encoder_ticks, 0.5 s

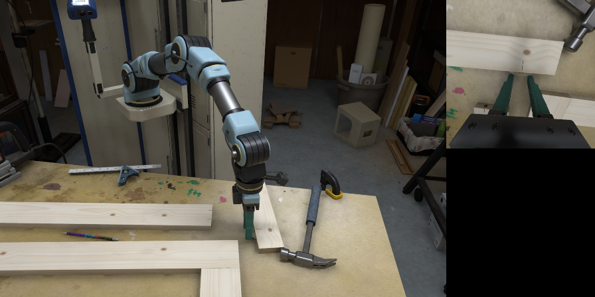R joints -3 61 -13 58 13 62 111, 861 -160 19, 0 0 -100, 86 -51 0, 30. Torso joints 720. Camera 1402 -609 672, -71 49 -50, 57 82 0
2012,2746,1905,2711,2193,2749,3314,30,720

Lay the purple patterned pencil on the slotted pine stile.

2008,2748,1905,2708,2192,2747,3317,30,720
